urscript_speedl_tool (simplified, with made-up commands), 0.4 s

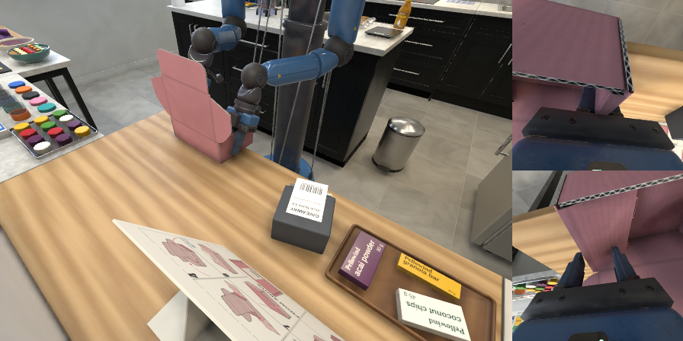R -222 412 737, -30 88 -36, 77 0 -64, 51. L -65 468 606, -29 89 -35, 77 0 -64, 14. Base. Camera 1293, 1 68 74, 100 -2 0

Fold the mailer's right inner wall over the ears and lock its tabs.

right: speedl(in_tool([0.000, 0.001, -0.002, 0.00, 0.00, 0.00]), a=5)
right: rq_move(129)
left: speedl(in_tool([0.000, 0.000, 0.000, 0.00, 0.00, 0.00]), a=5)
left: rq_move(223)
set_base([0.000, 0.000, 0.000])
